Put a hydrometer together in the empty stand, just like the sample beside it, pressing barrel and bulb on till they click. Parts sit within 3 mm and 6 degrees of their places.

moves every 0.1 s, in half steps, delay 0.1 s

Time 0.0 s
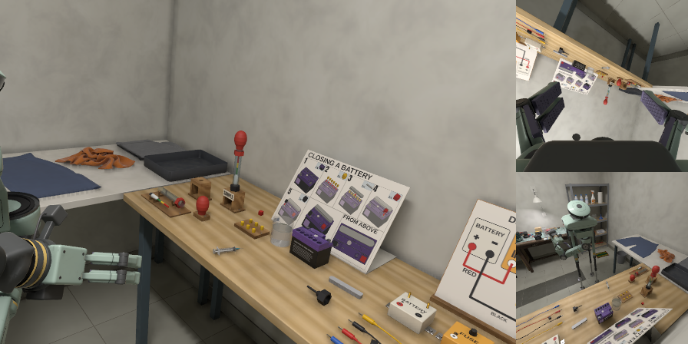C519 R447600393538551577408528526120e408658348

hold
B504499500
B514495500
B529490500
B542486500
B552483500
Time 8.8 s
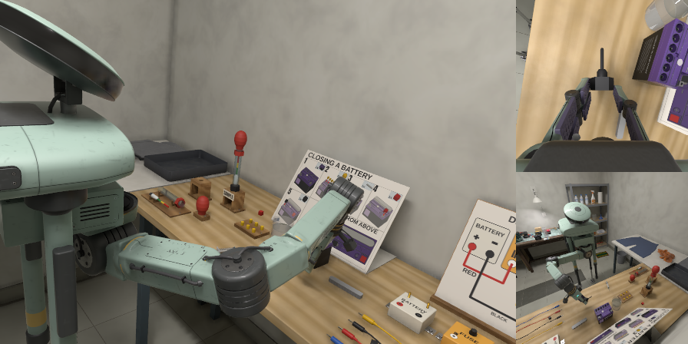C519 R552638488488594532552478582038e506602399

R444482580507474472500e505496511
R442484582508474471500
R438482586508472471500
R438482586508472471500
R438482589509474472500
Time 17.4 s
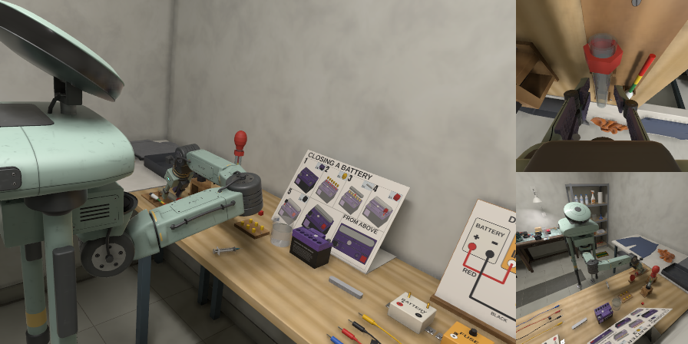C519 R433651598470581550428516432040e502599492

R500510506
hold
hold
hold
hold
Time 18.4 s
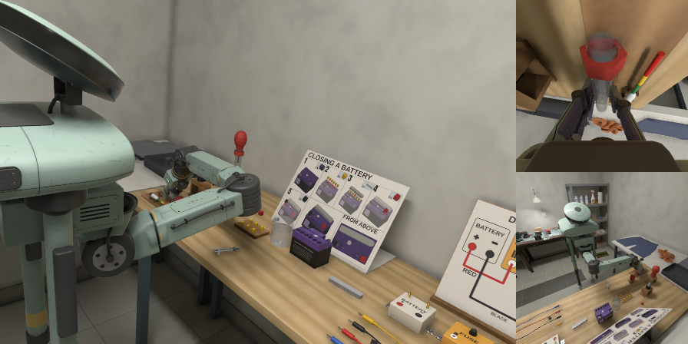C519 R433651599470581551428516432024e502600493

R501458501502490487500
R504462504505482482500
R510466507505478476500
R511468509507474472500
R511472509508474471500
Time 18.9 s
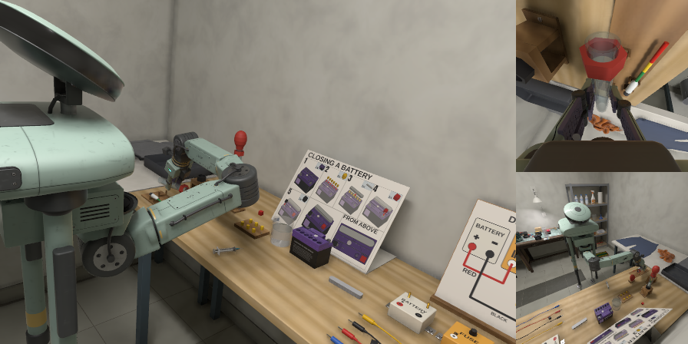C519 R434641600475583550442528424024e499594494

R514474509508474471500
R515476510507474469500
R515478510507474469500
R517478512507474469500e490490507
R514478512507474472500e497512511
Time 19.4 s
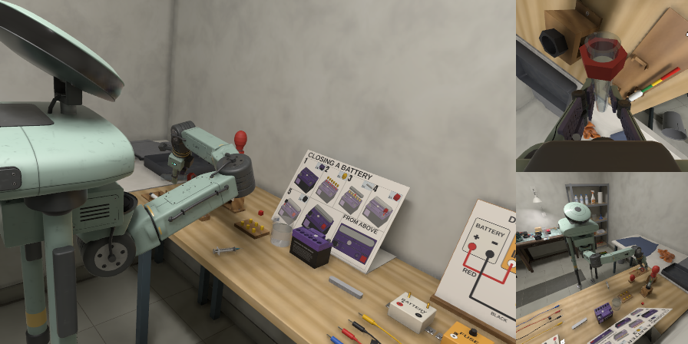C519 R438634603486585551472546416024e496588496

R515480513507474472500e497512511
R517482512508474471500e494496505
R517478512508474471500e492484500
R517478512508474471500e494496505
R516480515507474469500e498514510
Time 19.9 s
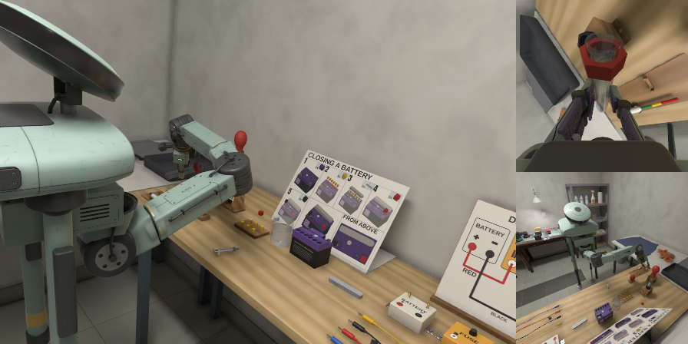C519 R442629606496584554506555416024e494588498

R516482515507474469500e497508508
R517482512508474471500e497492500
R517480512508472471500
R518480513508472471500
R518482513507474472500e500502500
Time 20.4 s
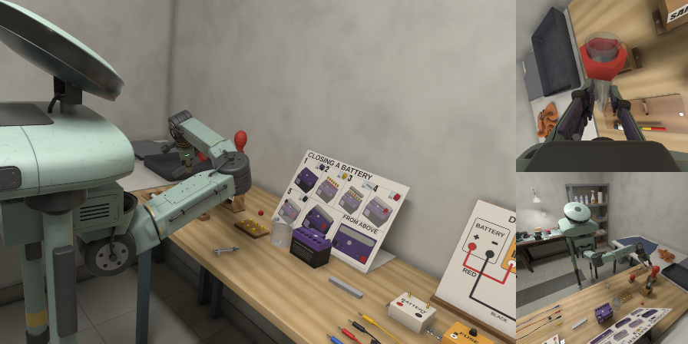C519 R446624610504580560541553426024e494588499

R517480512508474471500e506518503
R515482513508474471500
R515484513507474469500
R517482512507474469500
R517482512507474472500
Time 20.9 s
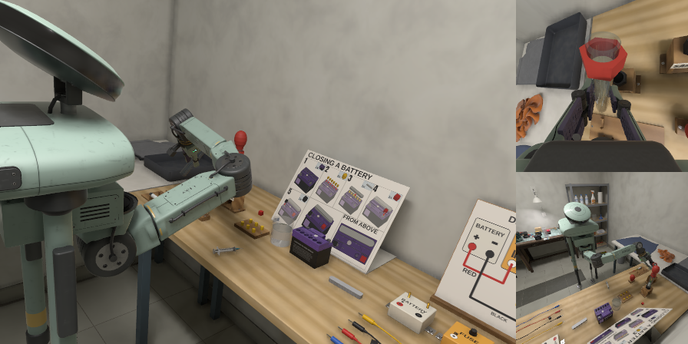C519 R451619613510574567570542443024e494589498

R517484512507474472500
R518488513508474471500
R517488512508474471500
R514488512508474471500e512512492
R514490512508474471500e516528496
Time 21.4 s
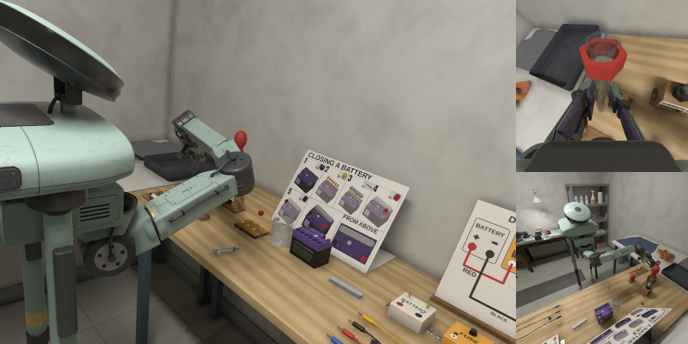C519 R455615616512566574591524465024e495587495

R514496512507474472500e516526493
R515498510508474473500
R511500509506478478500
R508504506503486483500
R506508503502492490500
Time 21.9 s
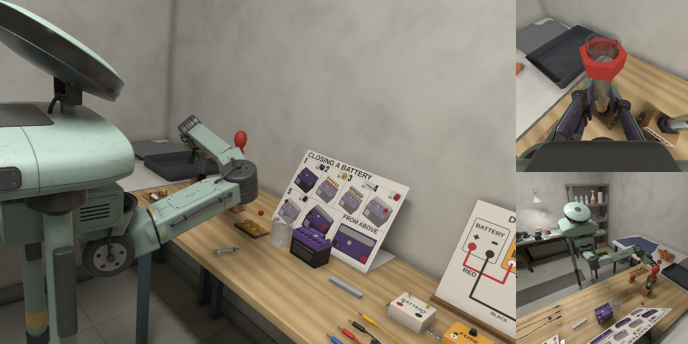C519 R458614619509559580599503487024e499591494

R501508501
R500504500
hold
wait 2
R500502500
R500506500
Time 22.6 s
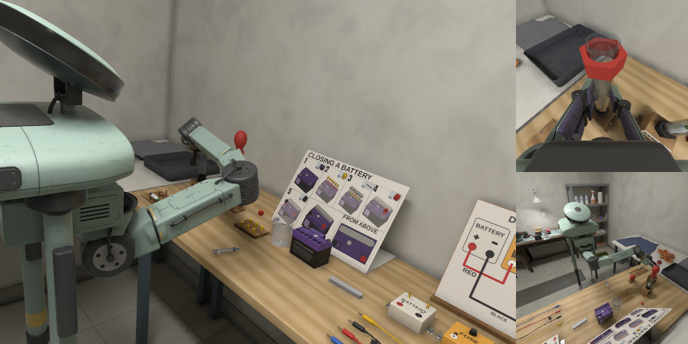C519 R459616619509558581599500489024e499592493

R499510499
R499512499
R500514500
R500516500
R500516500
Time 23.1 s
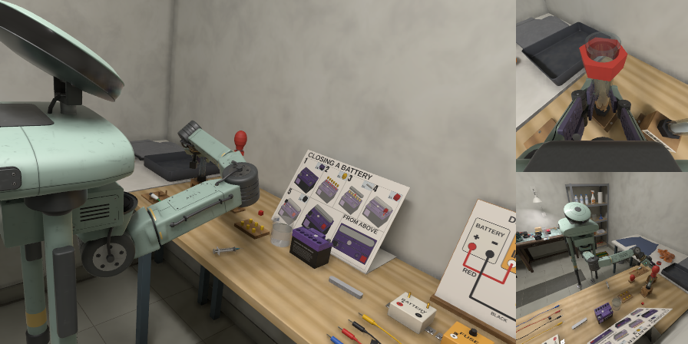C519 R459619619509558581599500489024e500593493

R500516500
R500514500
R500512500
R500514500
R500516500
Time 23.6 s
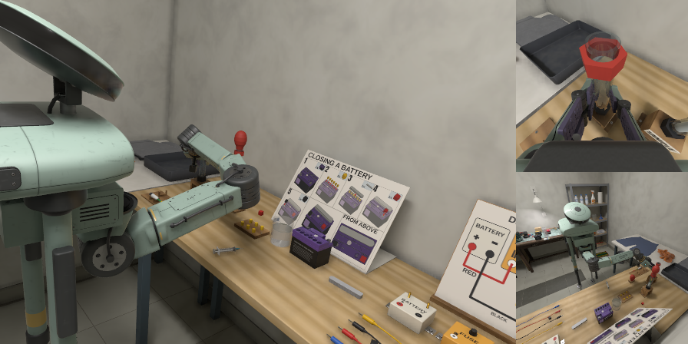C519 R459621619509557581599500489024e500594493

hold
R501514501497498500500
R501510501
R501504501
R501500501
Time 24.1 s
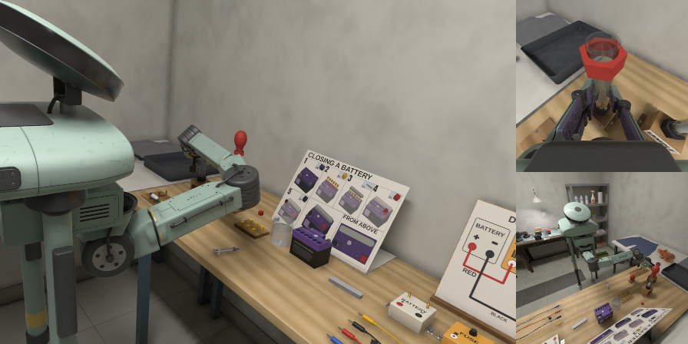C519 R459621619509557581599500490024e501594493

R500494500
R500494500
hold
hold
hold
R500502500500500500517
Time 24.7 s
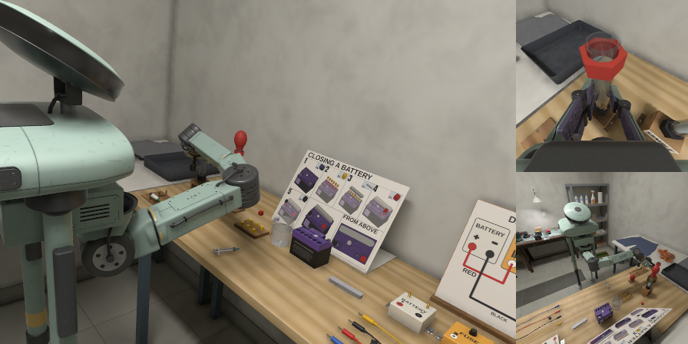C519 R459620619508558581599500490024e500594493

R500506500
hold
hold
hold
hold
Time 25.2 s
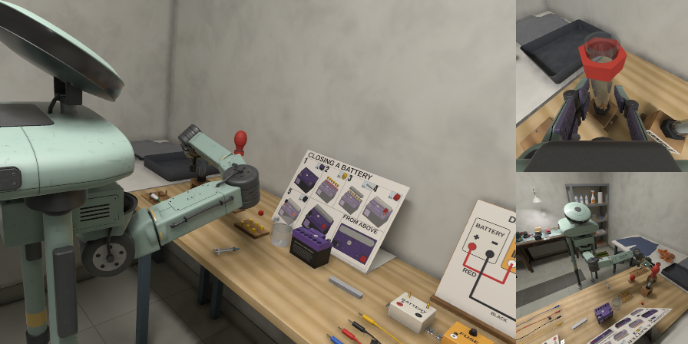C519 R459621619508558581599500490042e500594493

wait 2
R499500490
R498500480
R497500465499502501500
R496500455498506504500
R493502452498512510500
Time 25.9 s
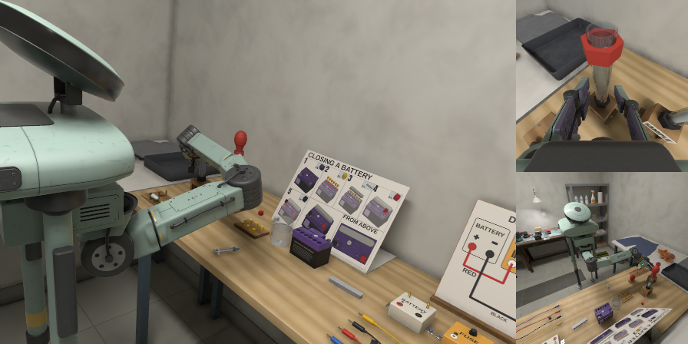C519 R458621614509558581599501489042e502593490

R493504457497516514489
R493506463495522521500
R493508466494526525479
R490510469492528527500e501508504
R490510471492530527500
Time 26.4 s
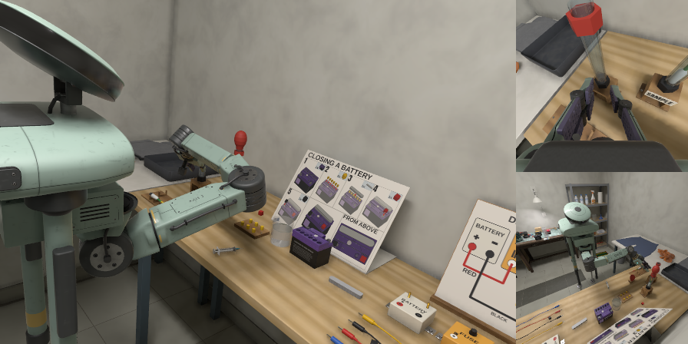C519 R456623603513563576594517470023e504592486

R488512473493530528500
R491512473493528528500
R490512474492528527500
R491510476492530527500
R489512477492528527500
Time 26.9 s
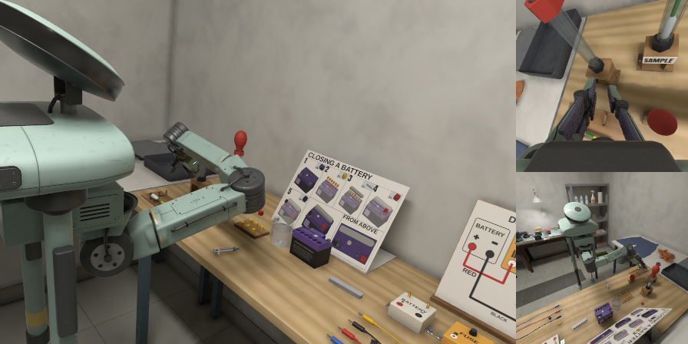C519 R453626596515572568576535446020e504594487

R489512477493528528500
R488512478493530528500
R488512478494530525500
R489512477494528525500
R488512476493528528500
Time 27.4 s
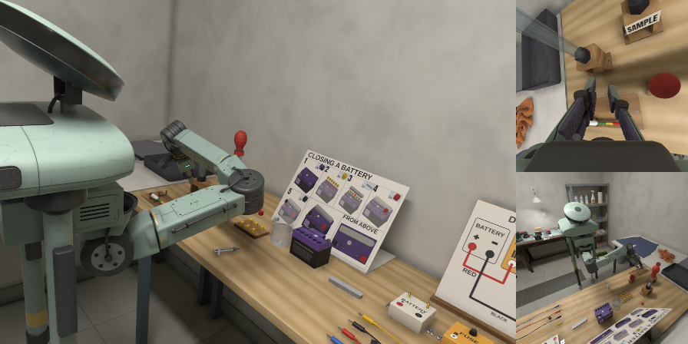C519 R450629590514579560548547426020e504596489

R489512477493530528500
R488512478492530527500
R489514480492528527500
R489512480493528528500
R491512478493528528500
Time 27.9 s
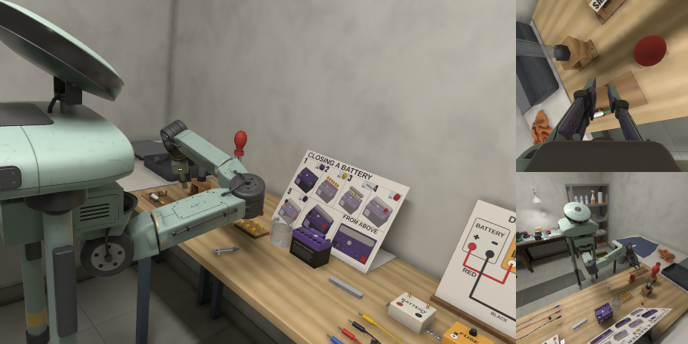C519 R448632584508585552514550415020e504599489

R489512480494528525500
R488514478493530528500e504522499
R487512480493530528500e507524496
R489512480493528528500e506526497
R489510480492528527500
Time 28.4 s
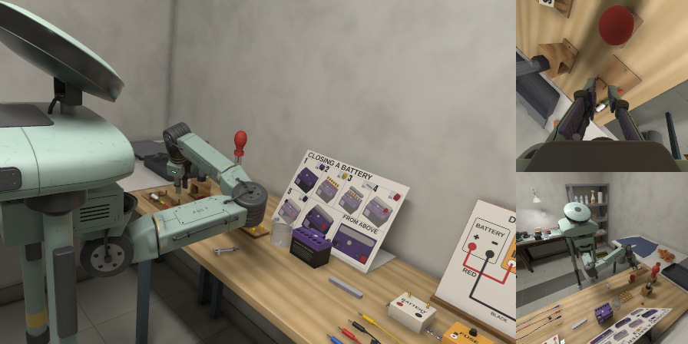C519 R445635578499589546479544413020e506604488

R489512480492528527500
R489512483495528527500
R489512483495528527500
R489512485493528528500
R491510487494528525500
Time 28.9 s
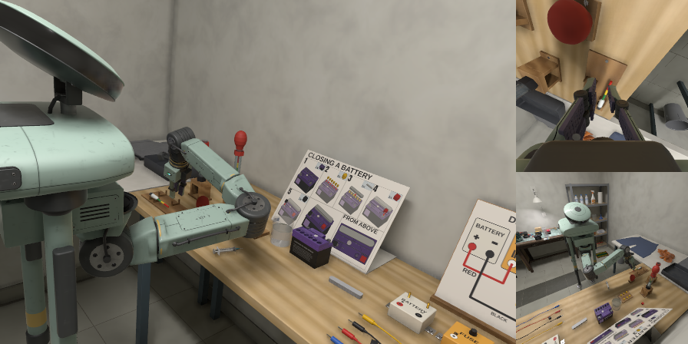C519 R442638573488590542448530420020e508611486

R492512488494526525500
R492512491494520520500
R493512496497514514500
R494510500498508507500
R499510501498504504500
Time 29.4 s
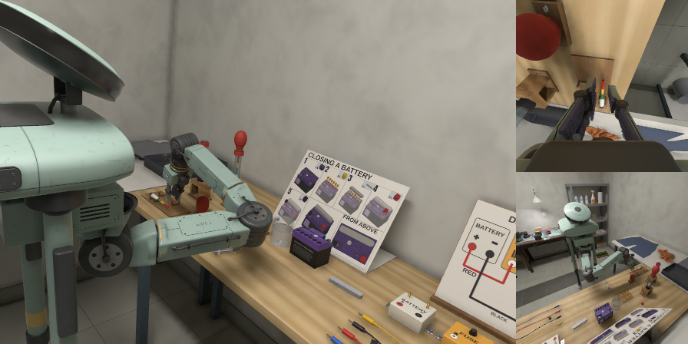C519 R440641571480589541429516431020e510616484

R500506503
hold
hold
hold
R496512504501500499500
R491526511
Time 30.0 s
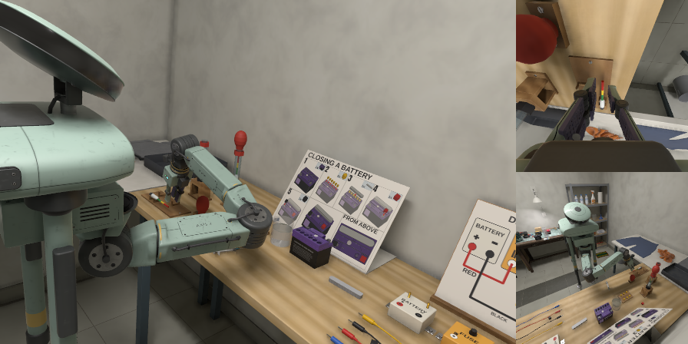C519 R440642572479589541428515432020e510617484

R488538517
R489540518
R492534515
R494528511501500499480
R496518507
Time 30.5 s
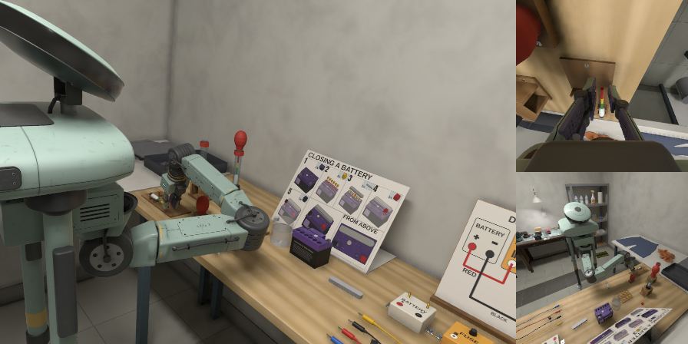C519 R437651576480589541428515432020e509621486

R497510506
hold
hold
hold
hold
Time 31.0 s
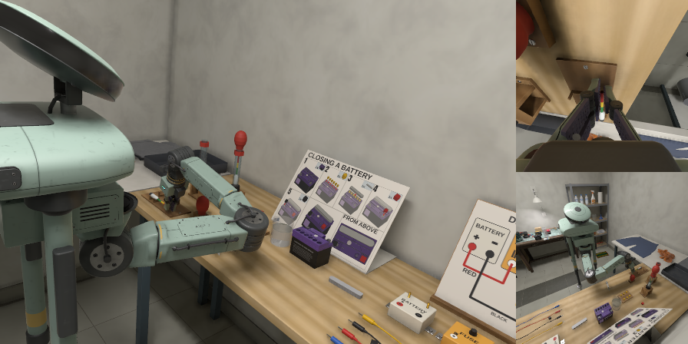C519 R437653577480589541429516432005e508622487

hold
R500492500
R500484500
R500470500
R501460501500496494500
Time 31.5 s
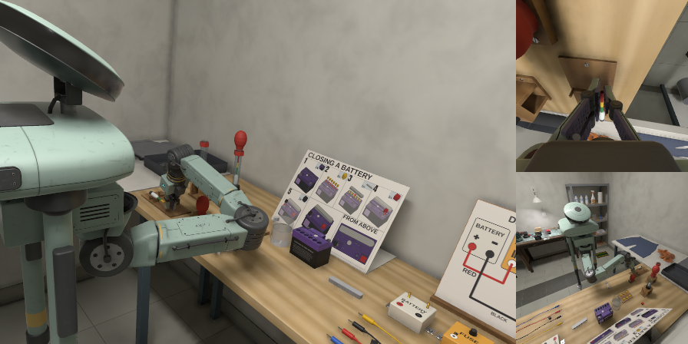C519 R437651577480589541429516432005e508621487

R503452506500488486500e488464519
R507448510501482477500
R508444514501478472500
R509440519501478469500
R509440522501476466500
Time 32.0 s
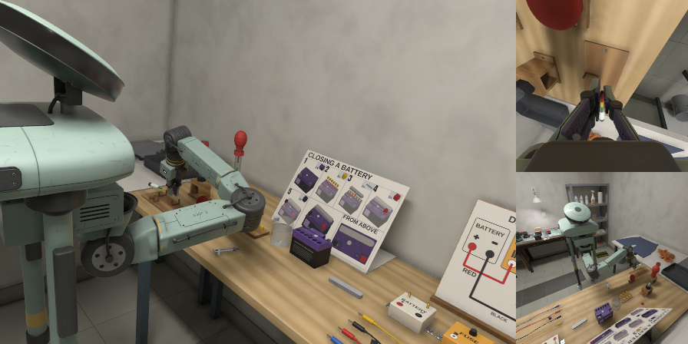C519 R438637579490591540443528423005e505610492

R511442523501476466500
R512440524502476468500
R513436526502476468500
R515436527502476468500
R515436530501476469500
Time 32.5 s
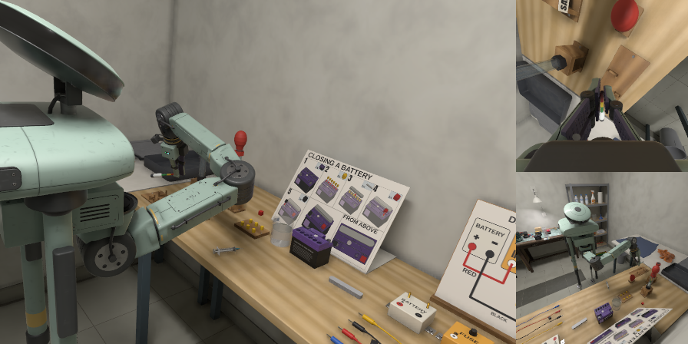C519 R441621585509591541472542414005e497594498

R515438530501476469500
R515436530502476468500
R515434530504476466500
R516436529502476468500e470466509
R515436530502476468500e471476513
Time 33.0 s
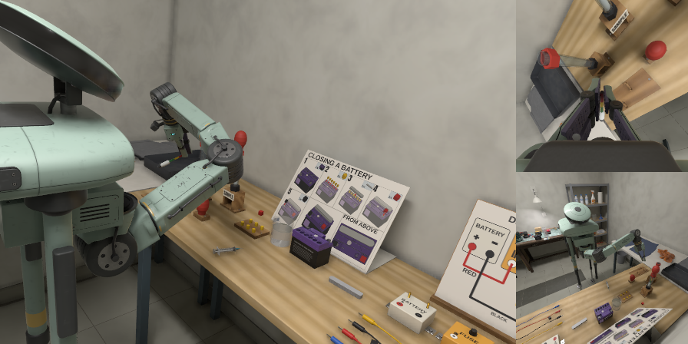C519 R445604593525585546505547412005e488581501

R513436532502476468500e473488517
R515438530502476468500e474486513
R515438530502476468500e477490513
R515436530502476468500e478492515
R513442532502476468500e480490511
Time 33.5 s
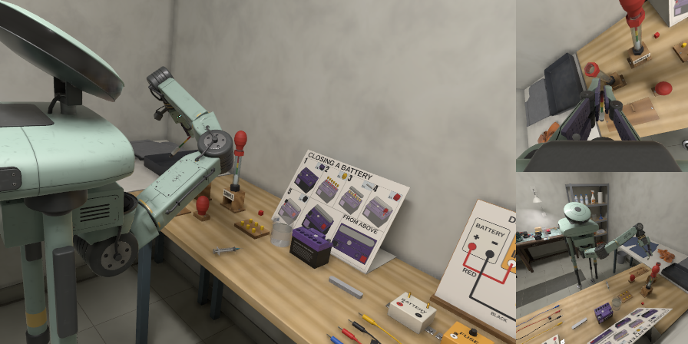C519 R449587601538575554537541417005e480576504

R515444530502476468500e483496511
R515444530502476468500e485500511
R515444530502476468500e490504512
R513448529502476468500e493504510
R515454527502476468500e497510508
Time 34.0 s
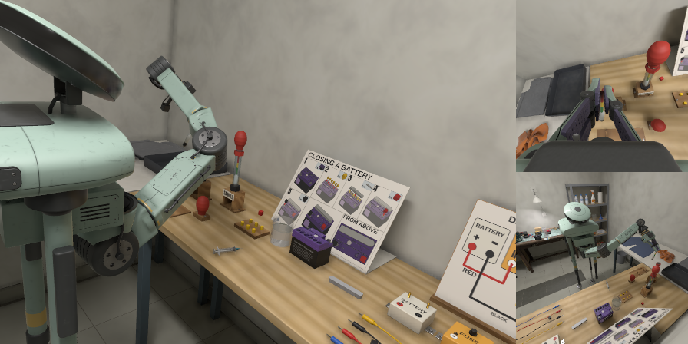C519 R452572610545562564565527429005e476576507

R516458529502476468500e501512507
R515464527501476469500e505518509
R513472526501476469500e511518503
R515482522502480473500e516512493
R514490517502484479500e516506491
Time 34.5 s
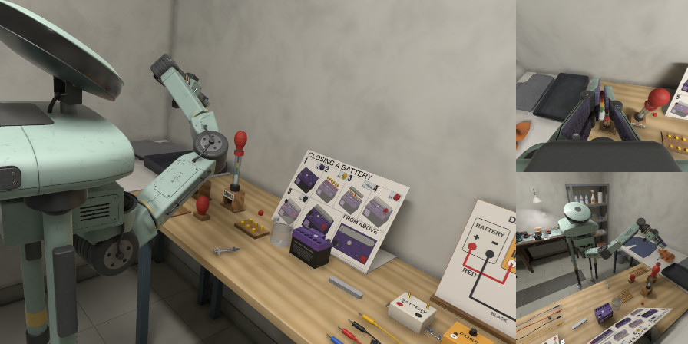C519 R456563617545549575584506445005e476579510

R507498510502490487500
R501506504
R501508501
R500504500500500500500
hold
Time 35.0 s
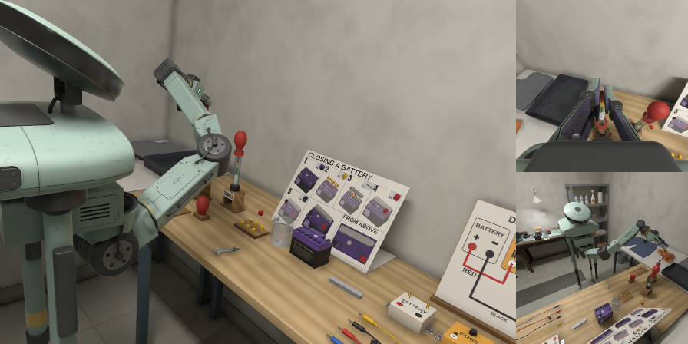C519 R458563619545544578587500450005e478580508

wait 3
R500506500
R500516500499498499500
R500530500
R499542499
R499556499
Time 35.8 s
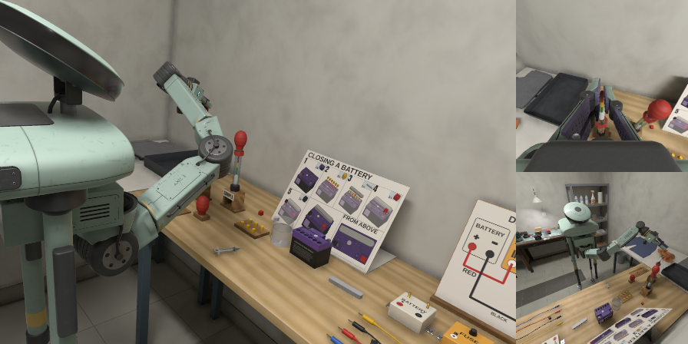C519 R457566619544544578587499451005e480582508

R501568499e524538499
R501574501
R500576500
R500564500
R500554500
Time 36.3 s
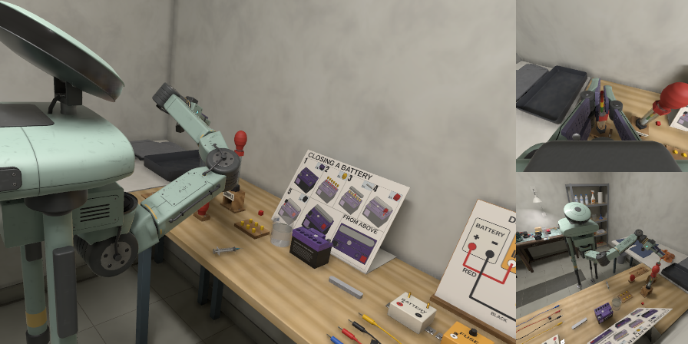C519 R457583618544544578587499451005e486590508

R500540500
R500526500
hold
hold
R499500499
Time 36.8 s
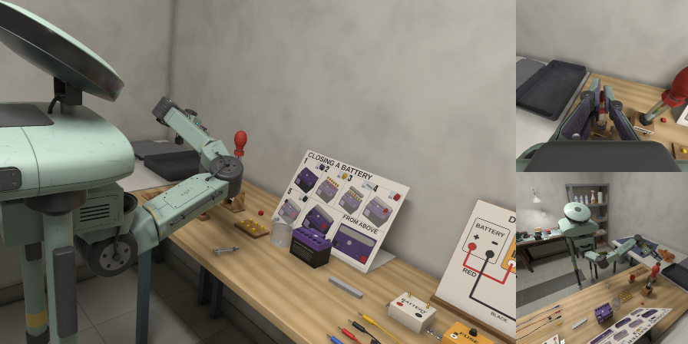C519 R458593618544544578587499451005e488594507

hold
R500500500500500500510
hold
hold
hold
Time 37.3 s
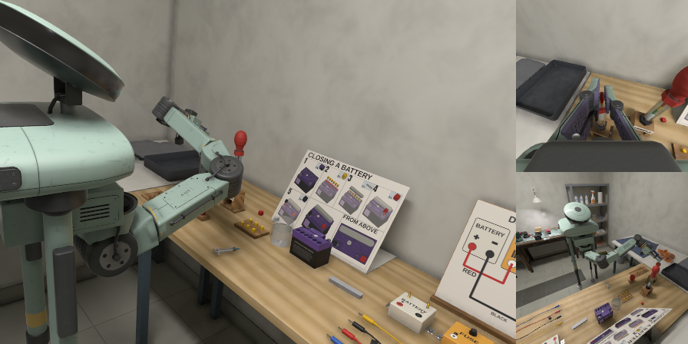C519 R458593618544544578587499451010e488594507

hold
hold
hold
hold
hold
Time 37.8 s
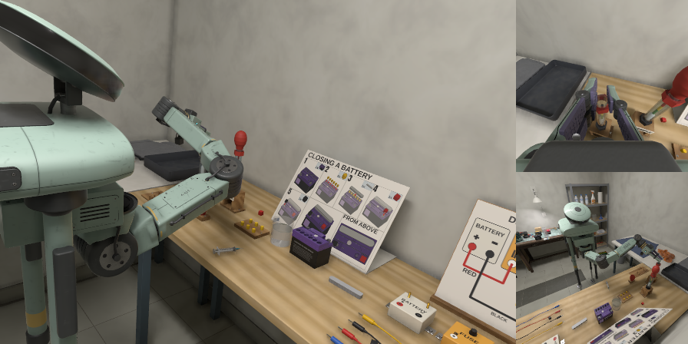C519 R457593618544544578587499451016e488594507

R496496493500500500510e501506501
R492496483500500500520
R491506467497498503500
R495520450494496503525
R498536436489494505500
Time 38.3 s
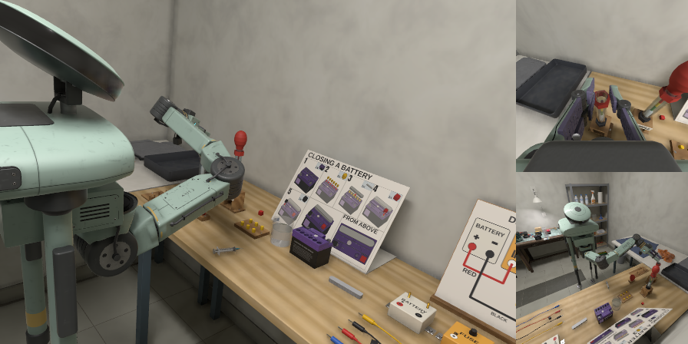C519 R456593615543545578588499452029e490595506

R504548428484494507519
R508560421480492508500
R513568420477490511515e547540453
R514572418476488512500e547550451
R517578418476488512500
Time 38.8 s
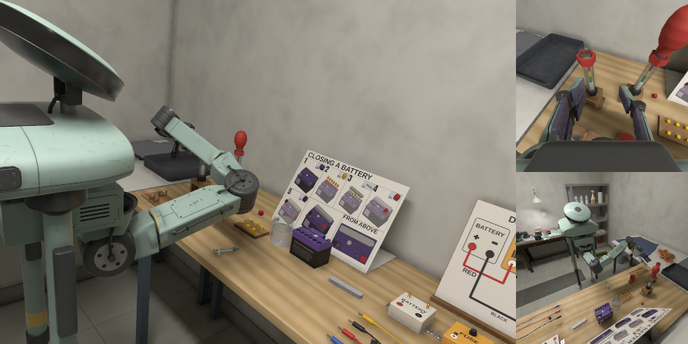C519 R457606596535558574591498458059e501601495

R520578421476488509500
R520578421476488509500
R519574427477490511500e530552447
R518570434480492511500
R514562448484494507500
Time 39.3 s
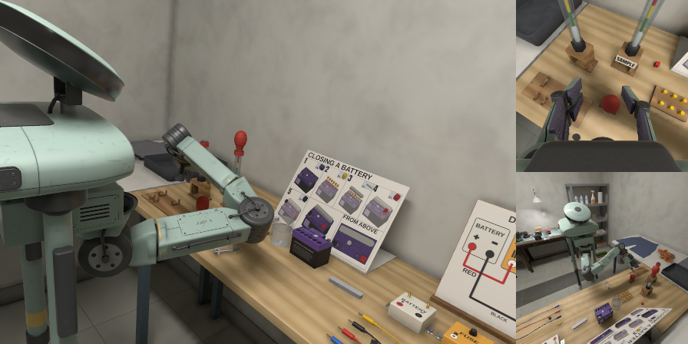C519 R462625575522574564595499469066e511614481

R514550459489496502500
R508534479493498501500
R503518497
R501506504499500501500
hold
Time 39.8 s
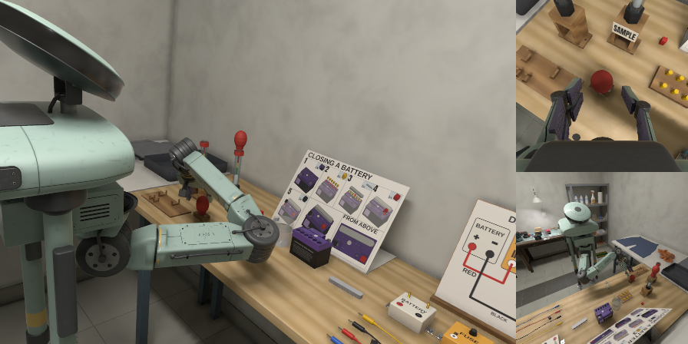C519 R465636567517580558596500472066e514621473

hold
hold
R501512507
R504524516
R508534523
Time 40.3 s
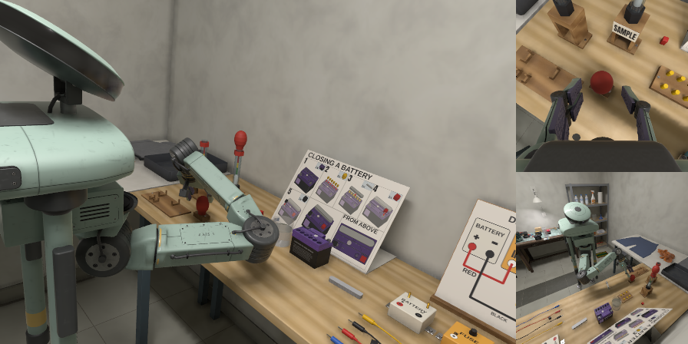C519 R465637568517580558596500472066e514621473

R508536526
R508532523e497522506
R505524517500500500470e497518506
R502514511e498512504
R501508507
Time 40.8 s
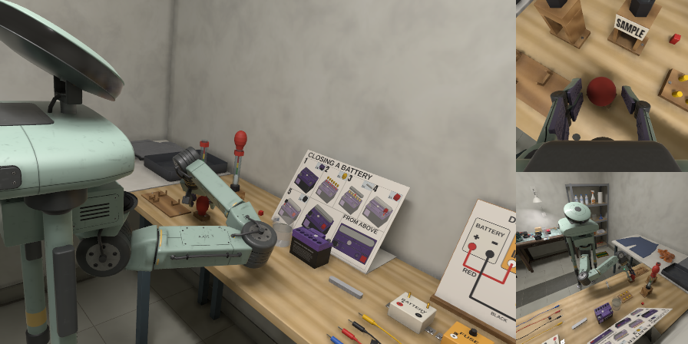C519 R467646574517580558596500472066e514626475

hold
hold
hold
hold
hold
